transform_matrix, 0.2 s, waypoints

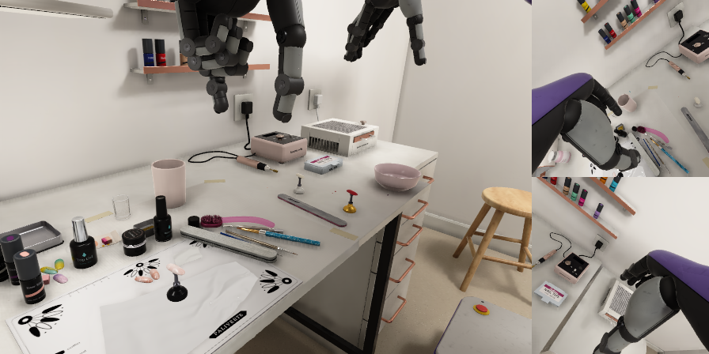R 659 70 300, 0 0 -100, 100 0 0, 168, tips 26 -18 216, 37 182 218, 7 183 219, -22 184 213, -49 181 180. L 607 659 233, -5 2 -100, -100 -5 4, 66, tips 27 -16 218, 27 -140 219, 11 -76 130, -17 -70 116, -37 -68 104. Camera 233 1041 314, 61 -71 -36, -75 -66 4
right matrix: 0.002 1.000 0.003 0.659 1.000 -0.002 0.000 0.070 0.000 0.003 -1.000 0.300; gripper: 0.168; thumb: 0.026 -0.018 0.216; index: 0.037 0.182 0.218; middle: 0.007 0.183 0.219; ring: -0.022 0.184 0.213; little: -0.049 0.181 0.180
left matrix: 0.048 -0.998 -0.046 0.607 -0.999 -0.049 0.019 0.659 -0.021 0.045 -0.999 0.233; gripper: 0.066; thumb: 0.027 -0.016 0.218; index: 0.027 -0.140 0.219; middle: 0.011 -0.076 0.130; ring: -0.017 -0.070 0.116; little: -0.037 -0.068 0.104

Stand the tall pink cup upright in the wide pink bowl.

right matrix: 0.001 1.000 0.001 0.660 1.000 -0.001 0.000 0.070 0.000 0.001 -1.000 0.300
left matrix: 0.075 -0.997 0.001 0.652 -0.997 -0.075 0.003 0.645 -0.003 -0.001 -1.000 0.208; gripper: 0.054; thumb: 0.027 -0.027 0.218; index: 0.027 -0.135 0.219; middle: 0.010 -0.076 0.131
